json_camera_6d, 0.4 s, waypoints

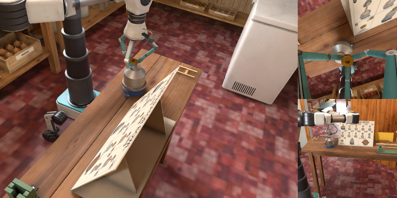R -64 -128 939, -11 71 70, -97 8 -23, 30, tips 0 -20 165, 18 10 166, -19 11 166. Base. Camera 715, 11 -71 -70
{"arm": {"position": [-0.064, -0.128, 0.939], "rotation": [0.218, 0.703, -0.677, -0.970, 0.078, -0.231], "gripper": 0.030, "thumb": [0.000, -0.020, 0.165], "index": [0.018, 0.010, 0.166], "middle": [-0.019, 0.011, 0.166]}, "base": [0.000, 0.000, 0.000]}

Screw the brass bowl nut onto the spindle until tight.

{"arm": {"position": [-0.053, -0.140, 0.967], "rotation": [0.285, 0.696, -0.659, -0.952, 0.126, -0.278], "gripper": 0.015, "thumb": [0.000, -0.011, 0.161], "index": [0.005, 0.004, 0.160], "middle": [-0.006, 0.003, 0.159]}, "base": [0.000, 0.000, 0.000]}
